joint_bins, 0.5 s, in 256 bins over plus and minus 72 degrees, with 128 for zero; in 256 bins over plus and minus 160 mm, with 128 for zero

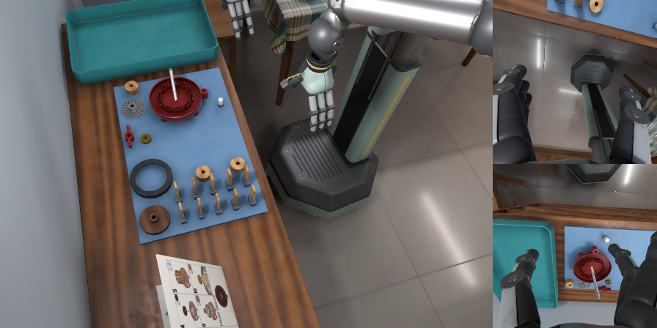R joints 122 42 -120 124 -71 16 79, 441 -201 277, 0 0 -100, 0 100 0, 104, tips 0 -65 148, 23 100 131, 0 58 150, -23 100 131. L joints -36 134 48 129 -68 27 -105, 418 248 347, 0 0 -100, 0 -100 0, 126, tips 0 76 145, 23 -74 147, 0 -74 147, -23 -74 147. Torso joints 806. Base. Camera 864 776 1183, -23 -44 -87, -91 40 4

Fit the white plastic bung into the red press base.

128 128 128 128 128 128 128 173 128 134 125 128 128 128 128 131 124 128 128 128 128 128 128 128 128 128 128 255 128 128 128 128 128 128 128 128 128 128 128 128 128 128 128 128
